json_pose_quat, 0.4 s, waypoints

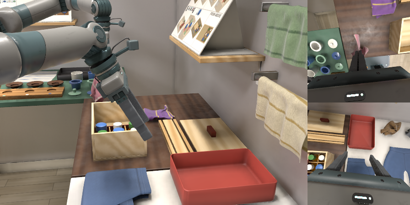R 593 -398 190, 50 -5 -87, -10 -100 0, 89. L 520 270 185, 0 0 -100, 0 -100 0, 2. Base. Camera 476 -1122 532, 18 92 -35, 98 -19 0
{"right": {"position": [0.593, -0.398, 0.190], "rotation": [0.013, 0.965, -0.046, 0.258], "gripper": 0.089}, "left": {"position": [0.520, 0.270, 0.185], "rotation": [0.001, -1.000, 0.002, 0.000], "gripper": 0.002}, "base": [0.000, 0.000, 0.000]}

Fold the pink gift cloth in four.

{"right": {"position": [0.593, -0.397, 0.190]}, "left": {"position": [0.515, 0.255, 0.222], "rotation": [0.001, -1.000, 0.003, 0.000], "gripper": 0.000}}
